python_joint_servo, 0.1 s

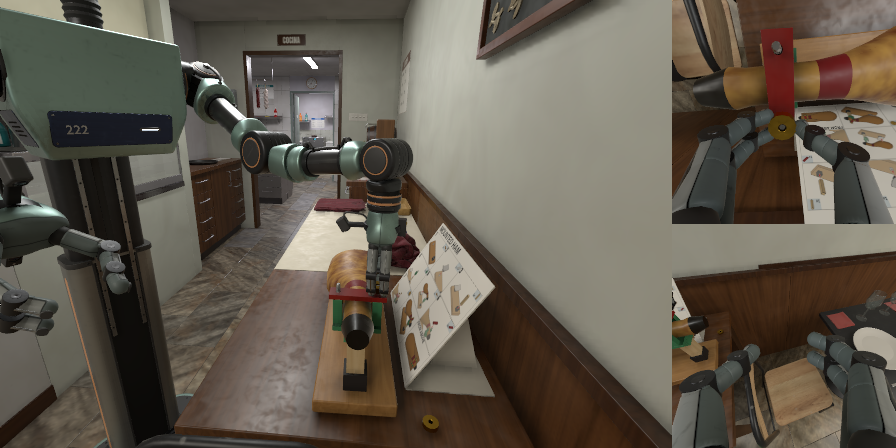R joints -3 11 132 17 -69 83, 548 -219 391, 84 19 -51, 25 -96 7, 52, tips 0 -36 145, 12 34 147, -12 34 147. L joints 55 -5 42 -2 -97 -63, 670 189 269, 0 -1 -100, -40 92 -1, 20, tips 0 19 145, 12 -19 146, -12 -18 146. Torso joints 865. Base. Camera 915 -295 556, -56 77 -30, 81 59 1
right.servo_j([-0.048, 0.192, 2.303, 0.295, -1.202, 1.446])
right.gripper.move(0.052)
right.move_thumb(0.000, -0.036, 0.145)
right.move_index(0.012, 0.034, 0.147)
right.move_middle(-0.012, 0.034, 0.147)
left.servo_j([0.964, -0.082, 0.729, -0.042, -1.688, -1.096])
left.gripper.move(0.020)
left.move_thumb(0.000, 0.019, 0.145)
left.move_index(0.012, -0.019, 0.146)
left.move_middle(-0.012, -0.018, 0.146)
torso.move(0.865)
base.move(0.000, 0.000, 0.000)

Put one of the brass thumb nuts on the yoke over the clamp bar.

right.gripper.move(0.053)
left.servo_j([0.967, -0.083, 0.717, -0.041, -1.682, -1.577])
left.gripper.move(0.006)
left.move_thumb(0.000, 0.013, 0.143)
left.move_index(0.012, -0.014, 0.144)
left.move_middle(-0.012, -0.014, 0.145)
